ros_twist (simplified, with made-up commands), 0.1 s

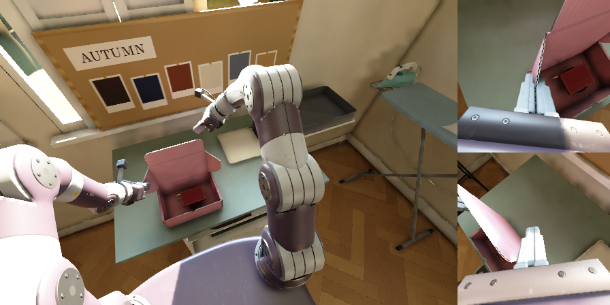R 568 -121 1104, 34 55 -76, 84 -53 -1, 0. L 474 127 983, 51 -36 -78, -57 -82 0, 6. Base. Head -22 51. Camera 14 -29 1644, 58 -23 -78, -37 -93 0

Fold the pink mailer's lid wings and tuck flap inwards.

right_twist: {linear: {x: -0.018, y: 0.232, z: 0.002}, angular: {x: 0.06, y: -0.05, z: 0.28}}
right_gripper: {position: 0.001}
left_twist: {linear: {x: 0.000, y: 0.000, z: 0.000}, angular: {x: 0.00, y: 0.00, z: 0.00}}
left_gripper: {position: 0.005}
cmd_vel: {linear: {x: 0.000, y: 0.000}, angular: {z: 0.00}}
head: {pan: 0.00, tilt: 0.00}
